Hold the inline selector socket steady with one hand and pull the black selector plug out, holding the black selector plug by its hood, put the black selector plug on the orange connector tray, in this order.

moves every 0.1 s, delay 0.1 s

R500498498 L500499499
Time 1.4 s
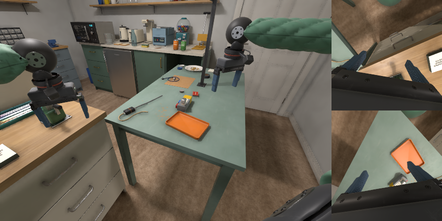C534 R570570390500600500409500458110e672519314 L418581346500600500409500458110e326542262

Le502494502
Le502482498
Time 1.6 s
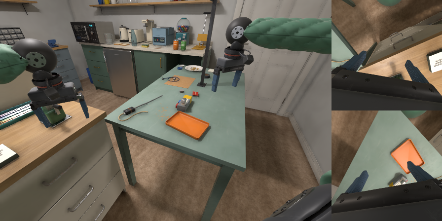C534 R570570390500600500409500458110e672519314 L418582347500600500409500458110e326542262

Le503476497
Le504475497
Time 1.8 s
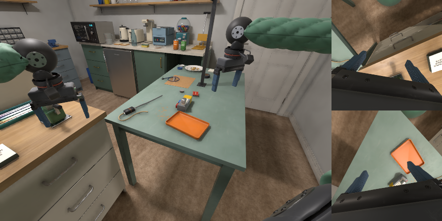C534 R570570389500600500409500458110e672519314 L418581346500600500409500458110e326538261

Le505474497
Le506473497
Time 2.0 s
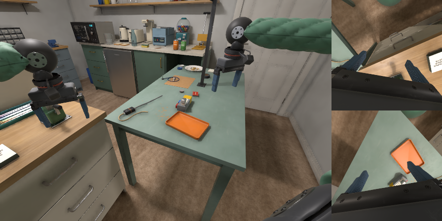C534 R570570389500600500409500458110e672519314 L418581347500600500409500458110e327529259

Le506474497
Le507475498
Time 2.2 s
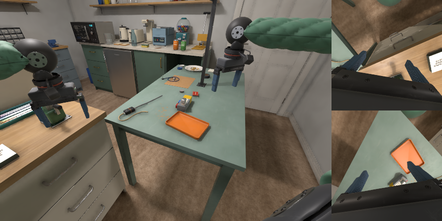C534 R570570390500600500409500458110e672519314 L418582347500600500409500458110e328523258

Le508474498
Le509474498
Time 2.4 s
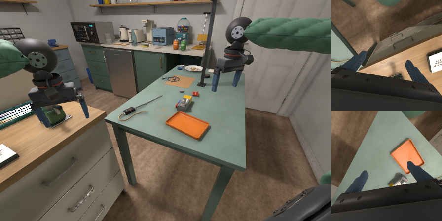C534 R570570390500600500409500458110e672519314 L418582347500600500409500458110e329520257

Le510474498
Le511474499
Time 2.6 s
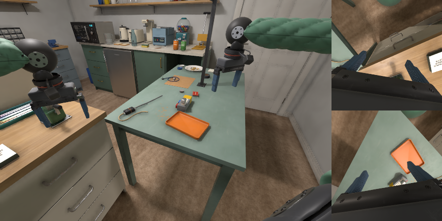C534 R570570390500600500409500458110e672519314 L418581347500600500409500458110e331514256

Le509479500
hold
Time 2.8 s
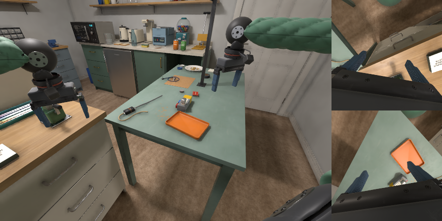C534 R570570390500600500409500458110e672519314 L418581347500600500409500458110e333508255

hold
hold
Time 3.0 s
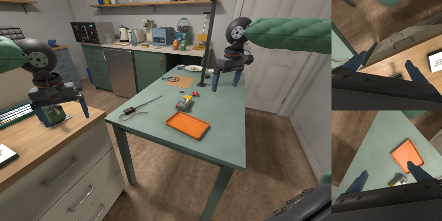C534 R570570390500600500409500458110e672519315 L418581347500600500409500458110e334505254

hold
hold
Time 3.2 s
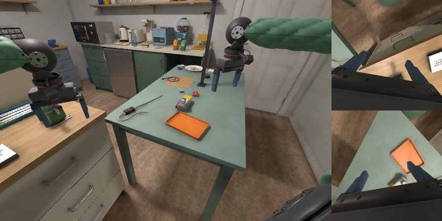C534 R570570390500600500409500458110e672519314 L418581347500600500409500458110e334505254

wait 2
R500499499
R501499499
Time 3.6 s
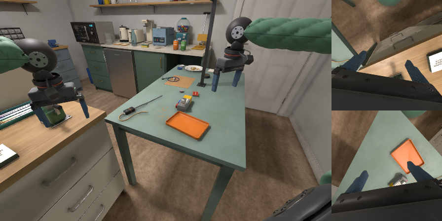C534 R570570390500600500409500458110e672519314 L418581347500600500409500458110e334505254

R502499499
R503499499500500501500
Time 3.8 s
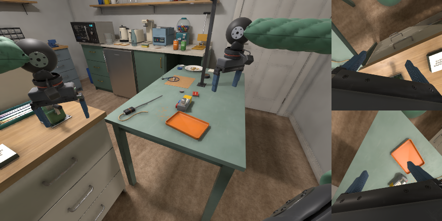C534 R570570390500600500409500458110e672519315 L418581347500600500409500458110e334505254

R503499499e500499500
R504500499e499497500
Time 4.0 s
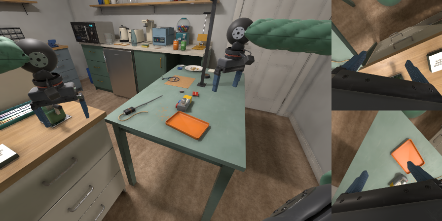C534 R571570390499600500409499458110e673520314 L418581347500600500409500458110e334505254

R504500499500500501500e500499500
R504500499
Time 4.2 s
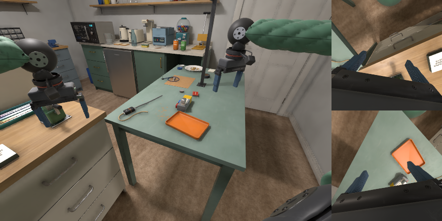C534 R572571390498600500409498458110e673521313 L418581347500600500409500458110e334505254

R505500499501501501500
R505502499501501501500e502506500
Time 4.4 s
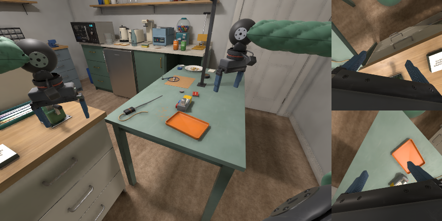C534 R573571390498600500409498458110e674522313 L418582347500600500409500458110e334505254

R505502500500500502500e501504500
R505502500500500502500e501504500
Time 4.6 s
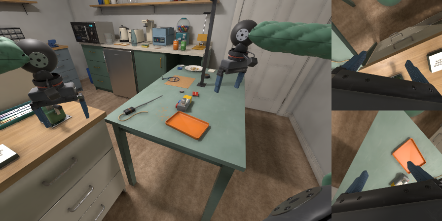C534 R574572390497600500409497459110e675524312 L418582347500600500409500458110e334505254

R506502499500500502500
R506502499500500502500
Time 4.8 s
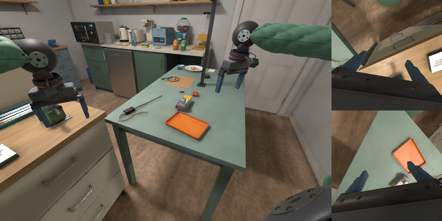C534 R575573391495600500409495459110e676525311 L418581347500600500409500458110e334505254

R505503500500500502500
R505504500500500502500
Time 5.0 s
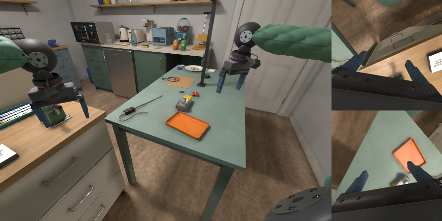C534 R576573391493600500409494459110e677528310 L418581347500600500409500458110e334505254

R504505500500500502500e502514503
R504504500500499502500e502516504
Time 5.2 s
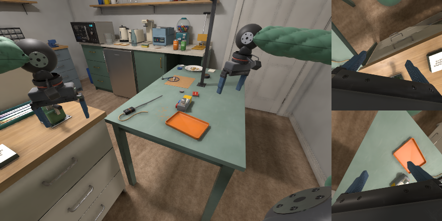C534 R577575391491600500409492459110e677529310 L418581347500600500409500458110e334505254

R504505501500499502500e502518505
R503505501500499503500e502520505
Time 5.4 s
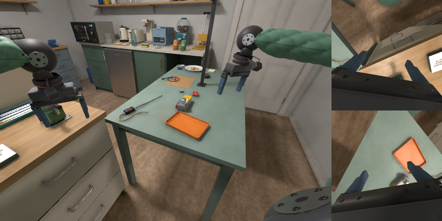C534 R578576392490599500410491458110e678531309 L418581347500600500409500458110e334505254

R501506501500499503500e502524507 L499499498
R500506501500498503500e501524508
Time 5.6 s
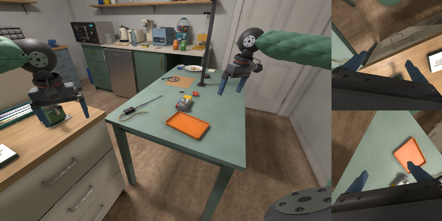C534 R578577393487599499410488457110e679534309 L418581347500600500409500458110e334505254

R499506501500498502500e501524509
R498507501500498502500e500525510
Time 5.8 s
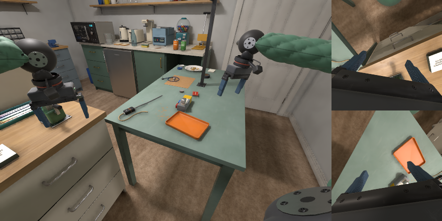C534 R578579393485599499411486456110e679537309 L418581346500600500409500458110e334505254

R497507502500498503500e499527511
R496506502500498503500e499527511
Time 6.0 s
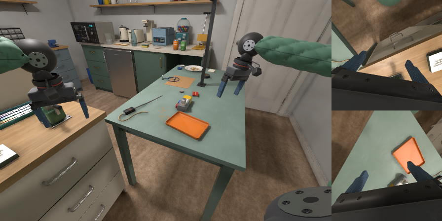C534 R578581394484599499412485455110e680541310 L418582346500600500409500458110e334505254

R494506502501497503500e498524511
R493506502501497502500e497522512
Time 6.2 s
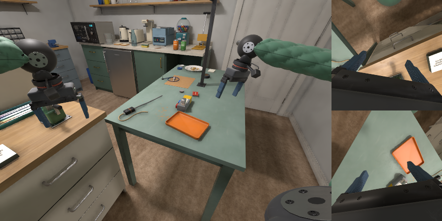C534 R577583395481598498413483453110e680545311 L418582346500600500409500458110e334505254

R492506502500497502500e495523515
R491505503500496502500e495521515
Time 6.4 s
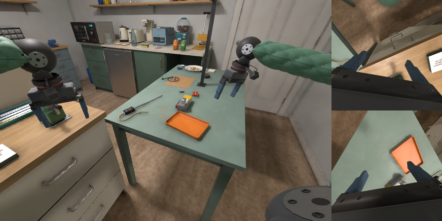C534 R575584395480598498415481451110e680548312 L418581346500600500409500458110e334505254

R490505503501496502500e495521516
R488504503501496502500
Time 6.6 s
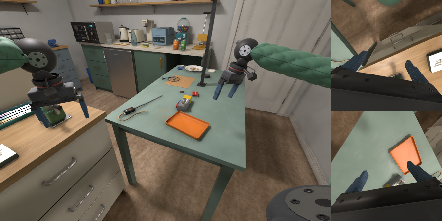C534 R573586396478598498417480448110e679552314 L418581346500600500409500458110e334505254

R487503504501496502500
R487504504500496502500
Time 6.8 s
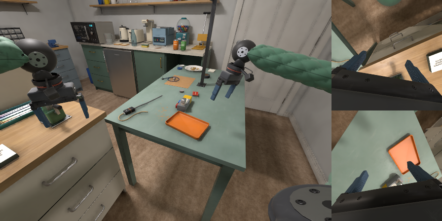C534 R571587397477597498419479446110e678555317 L418581346500600500409500458110e334505254

R486503503501495502500
R485502503501495502500
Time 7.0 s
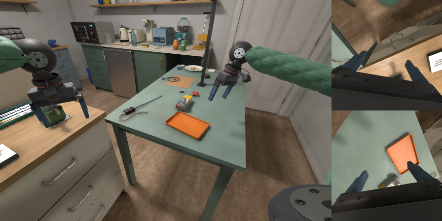C534 R568588398475597497421478443110e677558319 L418581346500600500409500458110e334505254

R484501503501495501500e490512518 Le501503505
R484501504501495501500e489509520
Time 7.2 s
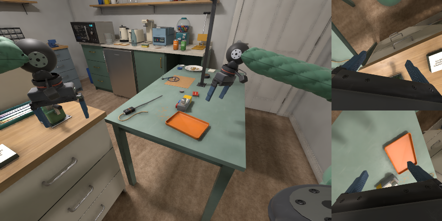C534 R565589399474597496423477440110e675560322 L418581346500600500409500458110e334505254

R481500504502494501500e487508522
R478500504502494500500e487507524
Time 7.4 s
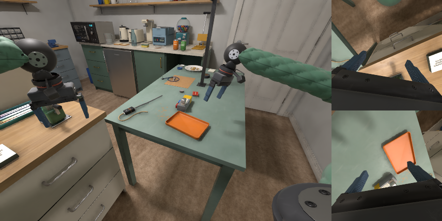C534 R563589400474596496425477438110e674561324 L418581346500600500409500458110e334506254

R480499504502495500500e488504522
R483498503502495500500e489503518
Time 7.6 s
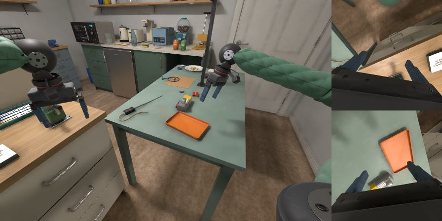C534 R558590401474597497428478434110e672563329 L418582346500600500409500458110e334506254

R484497502502495500500e488503518
R484496502502495500500e488501518
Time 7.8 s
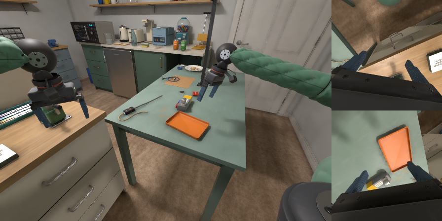C534 R554590402474597497431479431110e670563332 L418581346500600500409500458110e334505254

R484496503502495499500e488499518
R484495503502495499500e487497517 Le501501504
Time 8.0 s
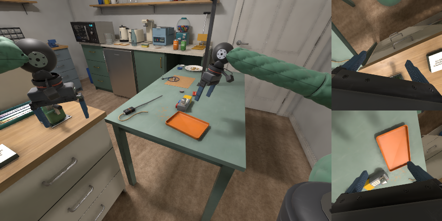C534 R551589403474597497433480428110e668563335 L418581346500600500409500458110e334505254

R484495502502495499500e488496517
R485494502503495499500e488495515 Le502501505
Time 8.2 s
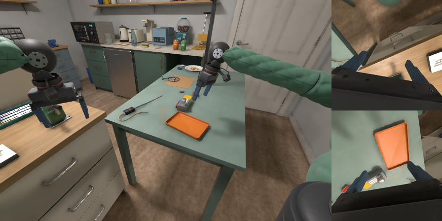C534 R548589404475597497436482426110e665562338 L418582346500600500409500458110e334505254

R486494502503496499500e487494514
R488494502502496498500e488495514
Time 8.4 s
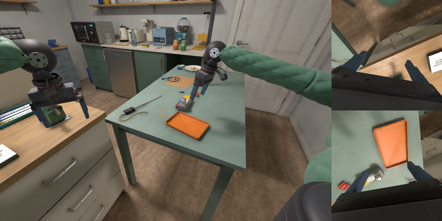C534 R544588405476597499438484423110e663561340 L418582346500600500409500458110e334505254

R488494501502496498500e487493514
R488494501503496498500e488491513
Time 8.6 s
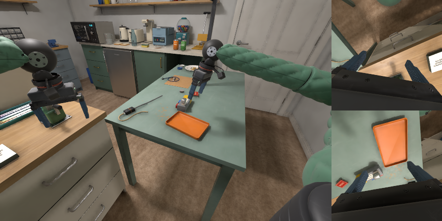C534 R542587405478598499441486421110e661559343 L418581346500600500409500458110e334505254

R489493501503496498500e489492512
R490493501502496498500e489493512
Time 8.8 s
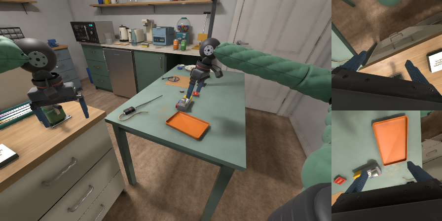C534 R540586406479598501443488419110e660557345 L418581346500600500409500458110e334505254

R490494501502497498500e490493511
R491493502502497499500e490492510
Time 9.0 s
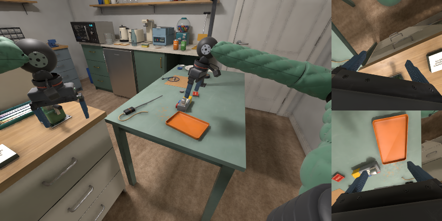C534 R537585406481598501445490417110e658556347 L418582346500600500409500458110e334505254

R492493501502497499500e492491508
R493493500502497498500e490489509
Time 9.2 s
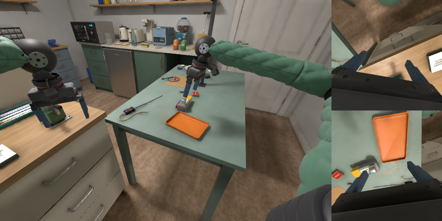C534 R536584407481598502447492416110e656554348 L418582346500600500409500458110e334505254

R493493500502498498500e490491509
R494494501502498498500e491491508
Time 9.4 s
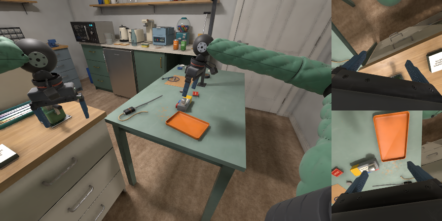C534 R534583407483598503448494415110e655551349 L418581346500600500409500458110e334505254

R495495501502498498500e492492507
R496494500e492495507
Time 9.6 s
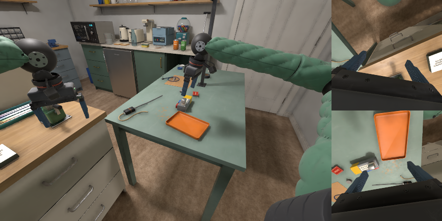C534 R533582408484599504449496414110e654549350 L418581346500600500409500458110e334505254

R496494500502499499500e493495506
R497495500502498499500e492493506
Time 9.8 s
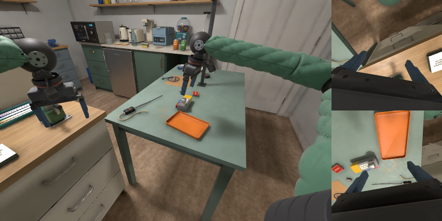C534 R532581408485599505450497413110e653548351 L418581346500600500409500458110e334505254

R497496500e494495505
R498496499501499499500e494496505
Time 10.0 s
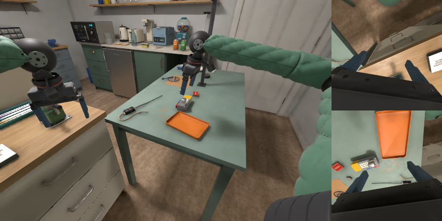C534 R532580408486599506451498413110e652546351 L418581346500600500409500458110e334505254

R498496499e494496505
R498496499
